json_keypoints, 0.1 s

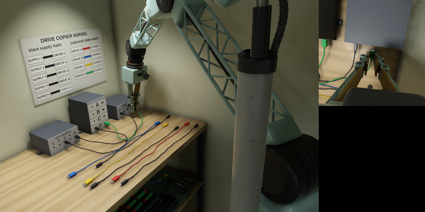R 996 -24 60, 15 7 -99, 41 -91 0, 16. Base. Camera -292 537 613, 81 -46 -37, -51 -86 -5
{"arm": {"points": [978.5, -31.8, 178.9, 989.0, -7.6, 60.5, 1003.7, -40.3, 60.5]}, "base": [0.0, 0.0, 0.000]}

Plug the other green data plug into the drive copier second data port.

{"arm": {"points": [982.5, -30.5, 178.9, 996.1, -13.4, 60.5, 1004.4, -31.9, 60.5]}}
